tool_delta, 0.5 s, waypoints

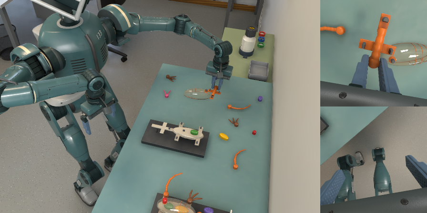R -221 846 761, -1 100 0, -66 0 -75, 110. L 270 927 1062, 0 100 0, -92 0 39, 19. Base. Camera 1014, 0 71 71, 100 -1 0

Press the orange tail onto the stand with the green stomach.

L644550480499500577490 B500500500
